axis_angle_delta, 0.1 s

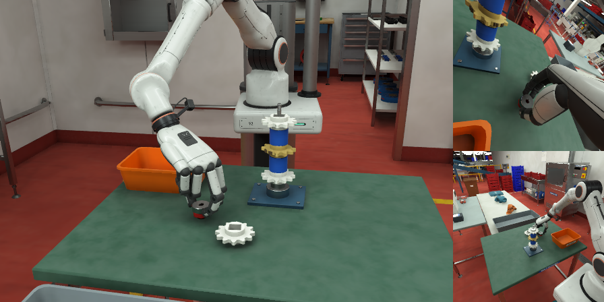R 677 -139 36, 0 0 -100, 58 82 -1, 36, tips 21 38 177, 34 95 178, 8 96 178, -14 60 80, -31 60 72. Base. Camera 1603 39 517, -93 -11 -35, -11 99 -2

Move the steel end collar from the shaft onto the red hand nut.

position: -0.1 0.0 -0.2; rotation: -0.29 0.94 0.19 0.1; gripper: 3.8; thumb: 0.0 0.0 0.0; index: 0.0 0.2 0.0; middle: 0.0 0.1 0.0; ring: 0.0 -0.1 0.0; little: 0.1 0.0 0.0
base: 0.0 0.0 0.0
